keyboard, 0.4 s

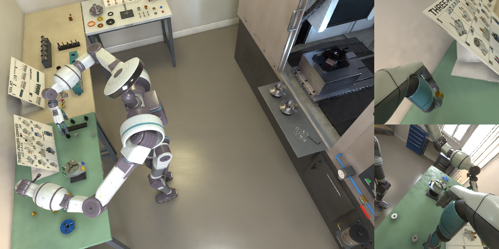R -947 1612 1039, 0 100 0, 20 0 -98, 106, tips 21 -7 154, 30 117 157, 6 122 155. L -1123 1720 596, -2 100 -1, 94 1 -35, 5, tips 21 -39 153, 24 -76 155, 9 -54 81. Base. Camera 1805, -4 84 53, 100 5 0

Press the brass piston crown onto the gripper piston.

L> d73 r34 w30 e15 x5 middle 0 -1 -1
